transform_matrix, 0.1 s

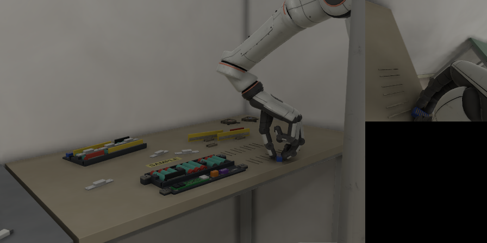R 537 146 825, 0 0 -100, -10 -100 0, 13, tips 22 48 177, 34 82 179, 9 83 179, -14 57 94, -30 55 85. Base. Camera -518 355 1149, 98 7 -21, 7 -100 -3
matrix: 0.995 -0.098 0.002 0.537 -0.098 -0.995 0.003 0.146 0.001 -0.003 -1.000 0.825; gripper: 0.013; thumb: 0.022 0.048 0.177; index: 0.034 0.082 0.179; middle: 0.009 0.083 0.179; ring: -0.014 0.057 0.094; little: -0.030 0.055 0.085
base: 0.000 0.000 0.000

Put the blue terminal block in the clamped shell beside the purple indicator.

matrix: 0.999 -0.037 0.000 0.537 -0.037 -0.999 0.002 0.145 0.000 -0.002 -1.000 0.824; gripper: 0.000; thumb: 0.022 0.055 0.176; index: 0.033 0.081 0.178; middle: 0.009 0.083 0.177; ring: -0.014 0.058 0.090; little: -0.029 0.056 0.081
